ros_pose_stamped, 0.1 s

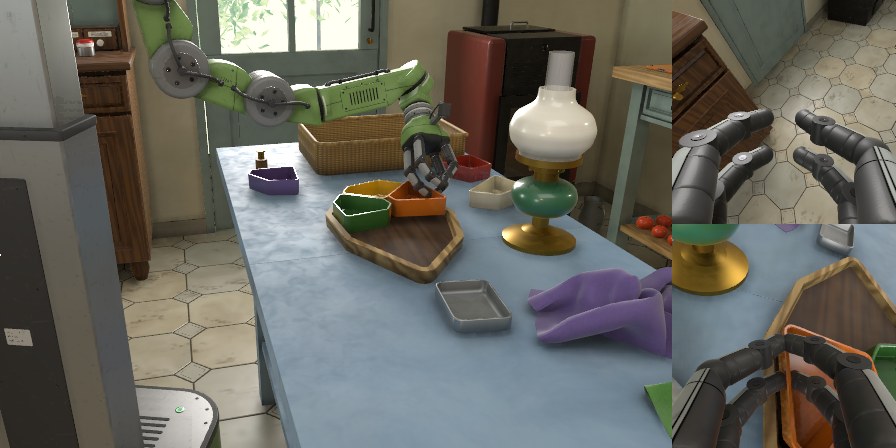R 119 -698 60, -73 -23 -64, -48 84 25, 0, tips 18 -4 145, 18 5 145, -18 9 146, -18 -5 145. L 708 362 201, 74 -27 -62, -51 -82 -25, 17, tips 18 16 147, 18 -17 147, -18 -17 147, -18 16 147. Base. Camera -1014 -644 444, 92 11 -38, 12 -99 -1
right_pose: {position: {x: 0.1189, y: -0.6983, z: 0.0599}, orientation: {x: 0.279, y: -0.862, z: -0.006, w: 0.423}}
right_gripper: {position: 0.0000}
right_thumb: {thumb_x: 0.0184, thumb_y: -0.0039, thumb_z: 0.1453}
right_index: {index_x: 0.0184, index_y: 0.0053, index_z: 0.1455}
right_middle: {middle_x: -0.0184, middle_y: 0.0088, middle_z: 0.1463}
right_ring: {ring_x: -0.0184, ring_y: -0.0049, ring_z: 0.1451}
left_pose: {position: {x: 0.7075, y: 0.3623, z: 0.2008}, orientation: {x: 0.848, y: -0.300, z: 0.436, w: 0.007}}
left_gripper: {position: 0.0170}
left_thumb: {thumb_x: 0.0184, thumb_y: 0.0165, thumb_z: 0.1466}
left_index: {index_x: 0.0184, index_y: -0.0165, index_z: 0.1466}
left_middle: {middle_x: -0.0184, middle_y: -0.0169, middle_z: 0.1467}
left_ring: {ring_x: -0.0184, ring_y: 0.0163, ring_z: 0.1467}
base: {forward: 0.0000, left: 0.0000, turn_left: 0.000}

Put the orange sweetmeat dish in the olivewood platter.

right_pose: {position: {x: 0.1227, y: -0.6976, z: 0.0521}, orientation: {x: 0.280, y: -0.862, z: -0.006, w: 0.422}}
right_thumb: {thumb_x: 0.0184, thumb_y: 0.0220, thumb_z: 0.1280}
right_index: {index_x: 0.0184, index_y: -0.0322, index_z: 0.1178}
right_middle: {middle_x: -0.0184, middle_y: -0.0302, middle_z: 0.1184}
right_ring: {ring_x: -0.0184, ring_y: 0.0315, ring_z: 0.1182}
left_pose: {position: {x: 0.7077, y: 0.3625, z: 0.2007}, orientation: {x: 0.848, y: -0.299, z: 0.437, w: 0.007}}
left_gripper: {position: 0.0168}
left_index: {index_x: 0.0184, index_y: -0.0163, index_z: 0.1470}
left_middle: {middle_x: -0.0184, middle_y: -0.0171, middle_z: 0.1472}
base: {forward: 0.0000, left: 0.0001, turn_left: 0.000}
